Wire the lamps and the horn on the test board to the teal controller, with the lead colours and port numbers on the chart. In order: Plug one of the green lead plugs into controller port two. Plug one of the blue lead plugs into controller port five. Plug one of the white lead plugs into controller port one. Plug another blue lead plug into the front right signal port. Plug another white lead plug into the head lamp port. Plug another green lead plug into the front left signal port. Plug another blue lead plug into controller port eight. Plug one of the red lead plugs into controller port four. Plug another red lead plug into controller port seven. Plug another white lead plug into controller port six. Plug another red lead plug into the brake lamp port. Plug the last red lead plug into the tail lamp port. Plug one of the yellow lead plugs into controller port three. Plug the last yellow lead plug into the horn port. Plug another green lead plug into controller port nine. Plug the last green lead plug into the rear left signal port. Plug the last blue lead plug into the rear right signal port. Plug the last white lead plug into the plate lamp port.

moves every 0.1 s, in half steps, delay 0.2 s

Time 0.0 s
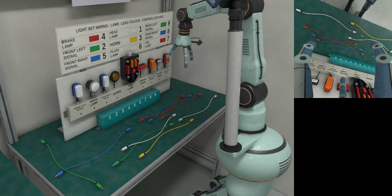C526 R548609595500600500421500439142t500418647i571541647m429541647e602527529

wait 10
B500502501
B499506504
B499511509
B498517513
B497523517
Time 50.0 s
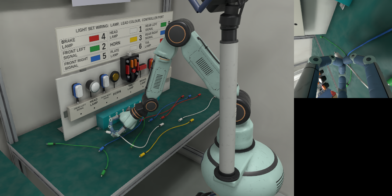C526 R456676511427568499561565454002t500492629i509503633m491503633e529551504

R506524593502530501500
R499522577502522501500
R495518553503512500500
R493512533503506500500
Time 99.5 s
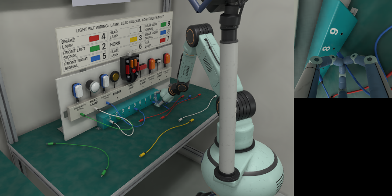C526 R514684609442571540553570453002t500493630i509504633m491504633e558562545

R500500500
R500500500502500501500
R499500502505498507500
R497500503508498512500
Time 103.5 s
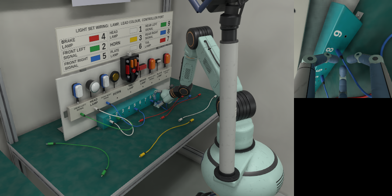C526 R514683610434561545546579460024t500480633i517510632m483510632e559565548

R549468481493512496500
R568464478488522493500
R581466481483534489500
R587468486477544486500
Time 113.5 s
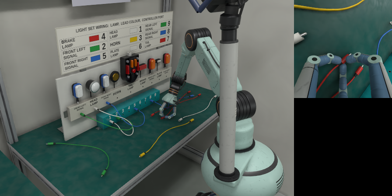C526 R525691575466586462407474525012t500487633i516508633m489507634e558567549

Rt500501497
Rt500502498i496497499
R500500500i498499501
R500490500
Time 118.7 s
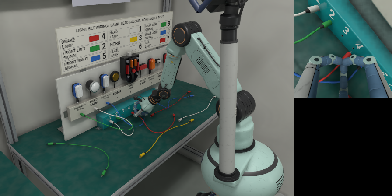C526 R482684571437573525534497594001t500491633i506503630m493507634e540557529

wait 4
R496500502501502496500
R492498504503504487500
R489496504504506483500
R491498505503506487500
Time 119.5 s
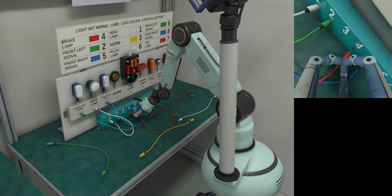C526 R482684571438574526534496594001t500491633i506503630m493507634e540557529

R489498507
R492500506
R492500506
R491500508
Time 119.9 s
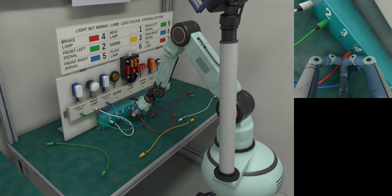C526 R480684573446579529537491592001t500491633i506503630m493507634e539556526

R491500508
R490500510t500507495i496498497m509492492
R488500511t500508495i495497497m510492492
R485500511t500509494i494497496m511492490
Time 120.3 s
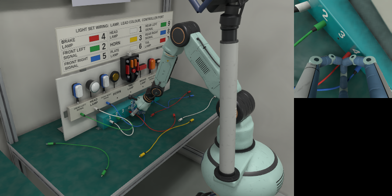C526 R479684574446579529537491592001t500491633i506503630m493507634e538557526

R485500511
R484500513
R482500516
R479500519
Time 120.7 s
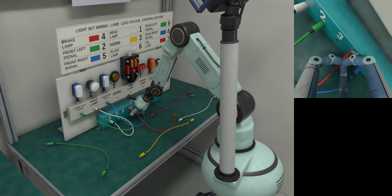C526 R478684575446579529537491593001t500490633i505503630m492506634e538557527

R499500502
hold
hold
hold
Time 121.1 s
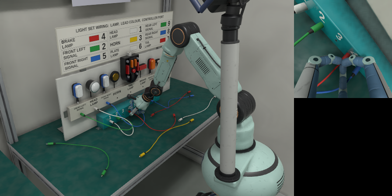C526 R478684575446579529537491593001t500490633i504502630m491506634e538557527

hold
hold
R503500500
R507500495
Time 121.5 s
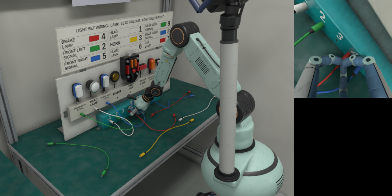C526 R478684575446579529537491592001t500490633i505503629m491506634e538557527

R507500495
hold
Rm511491491
hold
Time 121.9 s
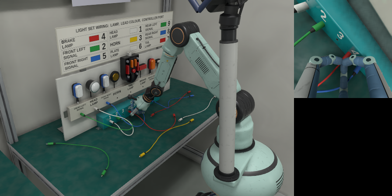C526 R478684574446579529537491592001t500491633i505503630m493507634e538557527

hold
R505500497t500506495i496498497m509492492
R508500494t500499497i502501500m501496495
R510498490t500491500i509506502m492501498
R512498489t500488501i512507503m489504499
R513496490t500489501
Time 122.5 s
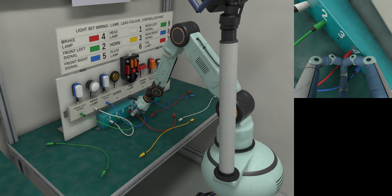C526 R479684574446579529537491592001t500490632i507503630m493506633e538557526

R515492489t500495500i506503501
R519482487t500499499
R525470489499502502500
R539464496495504506500
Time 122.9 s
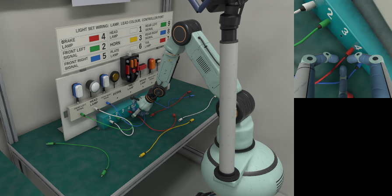C526 R482683571446579529537491592024t500479633i517510633m483510633e539555525

R552462507490508510500
R553470518482508516500
R549484525475508521500
R544494529468506520500
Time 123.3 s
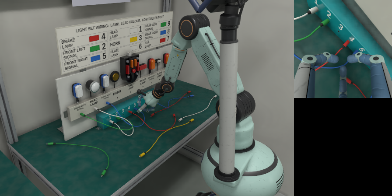C526 R491675571442577528541498591025t500479632i518510633m483511633e547548523

R540498528465502518500
R537500528461500512500
R537500528460496508500
R535502529460492501500
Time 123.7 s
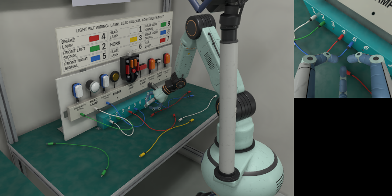C526 R501673577432573511543526586025t500479632i518510633m483511633e555549531

R534506528461488491500
R533508530463484482500
R531510528468482473500
R530514527471482463500
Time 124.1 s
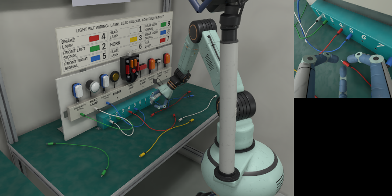C526 R508674582434574485538550578025t500479632i518510633m483511633e560556541

R526518525478484458500
R522526518485488459500
R517530511490492465500
R509530505493494481500
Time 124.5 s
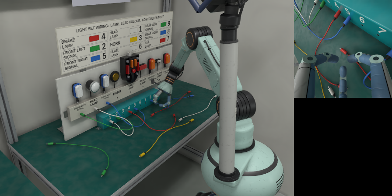C526 R515677587456582464542555572025t500479632i518510633m483511633e558566548

R504528501
R500518500498500499500
R498506499
hold
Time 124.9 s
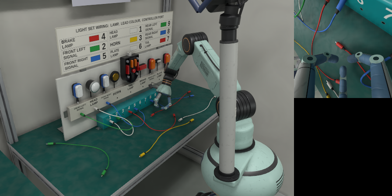C526 R518684588471586457548552571025t500479632i518510633m483511633e555573552

hold
R486504491
R474510484502502501500
R467516480
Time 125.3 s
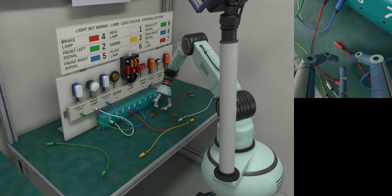C526 R517684588471586457548552571025t500479632i518510633m483511633e555574552

R467522480
R476526485500502500500
R486524491t500506500i496498500m504497500
R494518495
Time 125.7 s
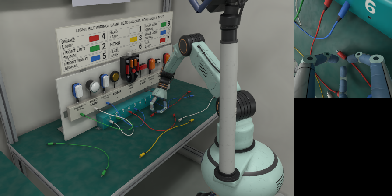C526 R510688584471586458549552571025t500479632i518510633m483511633e551575551

R498512499i496498500m505497500
R500506500t500504500i495498500m505497500
Rt500499500i496498500m505497500
Ri496497500m500500499
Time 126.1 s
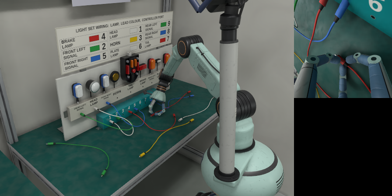C526 R509691583470586458549552570016t500484632i514508633m486508633e550577551

R500506500i496497500
Rt500501500i499499499m502499499
Rt500504499i496498497m506497497
hold
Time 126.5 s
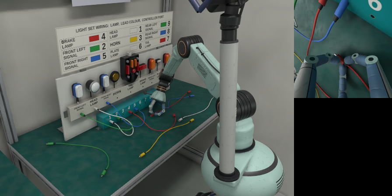C526 R509692583470586458549552570012t500484632i511506633m488507632e550577552

hold
R500498500t500501500i496498497
R500490500
R498470499t500501500i495499497
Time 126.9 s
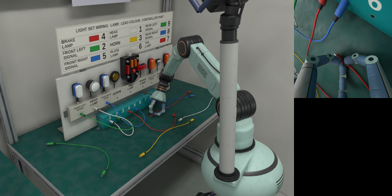C526 R509692583470586458549552570009t500487630i511506633m489506632e550577552

R500456500i495499497m504498498
R500466500
Rm505498498
Rt500501500i494498496m506498497
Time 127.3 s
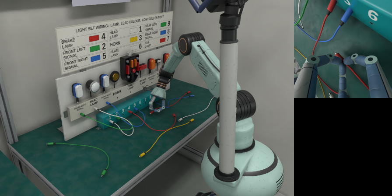C526 R509685583470586458549551570007t500487631i509505632m490505632e551573550

hold
Rt500503499i494497496m507497495
hold
hold
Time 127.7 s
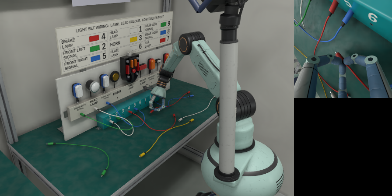C526 R509684583470586458549552570006t500488631i509505632m491504632e551572549

Rm507497496
Ri493497496
hold
R502490501502502501500m507498496
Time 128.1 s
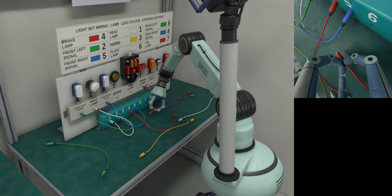C526 R509684583470586458549552570004t500490629i510504632m491503632e551572549

R500478503503508503500t500501501
R505478504501520506500
R506484505497534510500
R509490508494546513500i492498495m508498495
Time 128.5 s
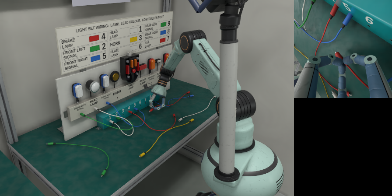C526 R509681584467586460552551569003t500491629i510503632m491503633e552570548

R509492508494552513500t500501500
R508494506493556512500
R508498506492558509500
R506500508494558508500
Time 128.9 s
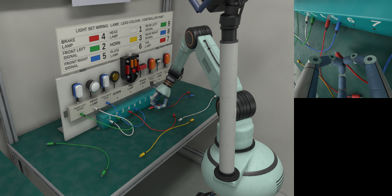C526 R510679585447580473567559545003t500491630i510503632m491503633e557564547

R506500508492558506500t500501500i491497495m509497494
R506502508492558504500t500502499i490496494m510497493
R505502509493558502500i491497494m509497494
R501504511493558499500i490497493m510496493
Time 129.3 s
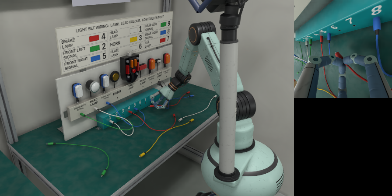C526 R511679588435576494575565509002t500491630i509503633m491503633e561559544

R500504513494558498500t500503499i489496492m511496492
R497506516494556498500
R493508521494554498500
R485514524494546498500
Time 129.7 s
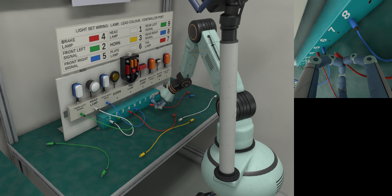C526 R512680591438576519571564472002t500492629i509503633m491503633e559555540

R480518527496534499500
R479516529499518502500i490497493m510496493
R479512522502506501500t500500501i492498495m509497495
R487508513
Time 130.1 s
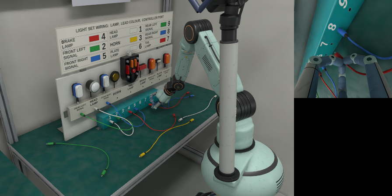C526 R509683596447578533561562450002t500492629i509503633m491503633e554556538

hold
Rt500501500i491497495
hold
hold
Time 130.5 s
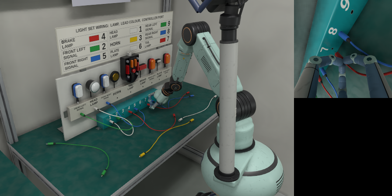C526 R506684599447578534559563449002t500492630i509503633m491503633e552559540

hold
hold
hold
hold
hold
